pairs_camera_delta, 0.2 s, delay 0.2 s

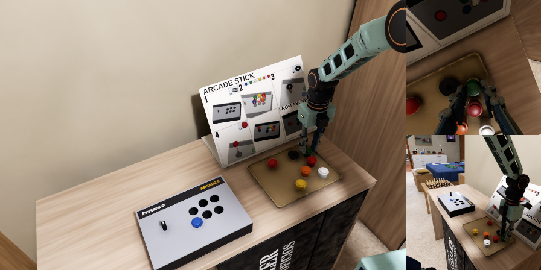R 377 40 1039, 10 74 67, 97 -23 11, 30. Base. Camera 817, -10 -73 -67

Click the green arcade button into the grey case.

position x=+0 y=+1 z=+1 grip=-15
